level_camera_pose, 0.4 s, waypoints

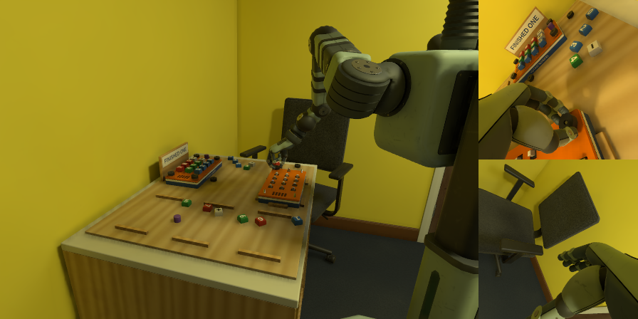R 607 189 1073, 0 100 0, -13 0 99, 81, tips 13 -10 103, 18 89 104, 3 90 105, -11 90 102. L 146 378 997, 1 100 2, 100 0 -3, 16, tips 14 -25 104, 19 -55 105, 4 -53 105, -8 -35 47. Base. Camera 433, 0 33 94, 100 0 0
R652547518500600500487500599081t500500500i500500500m500500500r500500500 L537594499501600502600500497016t500500500i500500500m500500500r500500500 B500500500

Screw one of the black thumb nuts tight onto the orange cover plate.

L537594499501600502589500455001t499468485i498517494m500516492
